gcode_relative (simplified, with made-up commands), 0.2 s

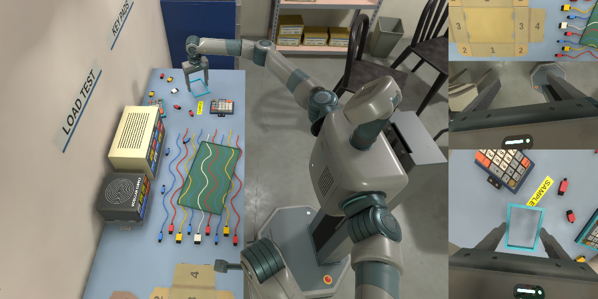R 553 -726 61, 0 -1 -100, 94 34 0, 92. L 429 335 273, 0 0 -100, 0 -100 0, 128. Base. Camera 512 476 1119, -5 -58 -81, -100 10 -1

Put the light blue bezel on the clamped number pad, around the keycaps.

T1 G91 G1 X-33.6 Y33.8 Z0.8 A-0.4 B0.3 C8.5 S86.8
T2 G91 G1 X-0.4 Y0.0 Z0.2
